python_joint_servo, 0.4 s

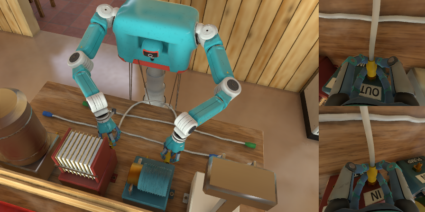R joints 73 19 -51 58 67 -75 2, 618 -36 70, 24 30 -92, 67 64 38, 24, tips 0 -15 121, 17 0 122, 0 22 123, -21 0 123. L joints 66 42 -51 70 74 -79 -10, 616 228 69, 22 -19 -96, -67 68 -29, 24, tips 0 15 122, 17 0 121, 0 -22 123, -21 0 122. Torso joints 441. Base. Camera 1088 268 1011, -61 -13 -78, -26 96 5
right.servo_j([1.279, 0.335, -0.887, 1.012, 1.163, -1.311, 0.029])
right.gripper.move(0.024)
right.move_thumb(0.000, -0.015, 0.121)
right.move_index(0.017, 0.000, 0.122)
right.move_middle(0.000, 0.022, 0.123)
right.move_ring(-0.021, 0.000, 0.123)
left.servo_j([1.160, 0.732, -0.883, 1.216, 1.289, -1.387, -0.166])
left.gripper.move(0.024)
left.move_thumb(0.000, 0.015, 0.122)
left.move_index(0.017, 0.000, 0.121)
left.move_middle(0.000, -0.022, 0.123)
left.move_ring(-0.021, 0.000, 0.122)
torso.move(0.441)
base.move(0.000, 0.000, 0.000)

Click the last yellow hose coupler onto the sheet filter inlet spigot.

right.servo_j([1.308, 0.300, -0.880, 0.901, 1.176, -1.292, -0.035])
right.gripper.move(0.009)
right.move_thumb(0.000, 0.019, 0.089)
right.move_index(-0.028, 0.000, 0.068)
right.move_middle(0.000, -0.027, 0.067)
right.move_ring(0.027, 0.000, 0.068)
left.servo_j([1.185, 0.696, -0.885, 1.123, 1.291, -1.378, -0.216])
left.gripper.move(0.009)
left.move_thumb(0.000, -0.020, 0.089)
left.move_index(-0.028, 0.000, 0.070)
left.move_middle(0.000, 0.027, 0.067)
left.move_ring(0.027, 0.000, 0.069)
